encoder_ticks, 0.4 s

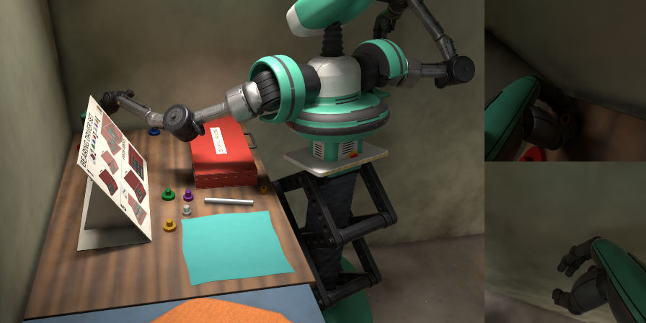R joints -53 68 125 139 99 -115 47, 240 -398 360, -1 -1 -100, 89 -45 0, 26, tips 15 26 124, 23 67 125, 6 67 125, -10 40 66, -21 39 60. L joints 53 46 -20 48 33 -47 19, 651 603 22, 15 9 -99, -84 -51 -17, 11, tips 16 -33 123, 24 -57 125, 5 -60 125, -10 -43 56, -22 -42 51. Torso joints 219. Base. Camera -930 904 810, 73 -45 -51, -50 -86 3
1445,2826,3469,3625,3179,737,2586,26,15,26,124,23,67,125,6,67,125,-10,40,66,-21,39,60,2655,2577,1818,2599,2424,1516,2263,11,16,-33,123,24,-57,125,5,-60,125,-10,-43,56,-22,-42,51,219,0,0,2048

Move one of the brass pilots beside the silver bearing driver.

1446,2825,3469,3626,3180,737,2586,26,15,26,124,23,68,125,6,68,125,-10,40,66,-21,39,60,2554,2639,1903,2778,2480,1433,2232,0,16,-44,120,23,-54,124,6,-54,122,-10,-44,55,-21,-41,52,219,0,0,2048
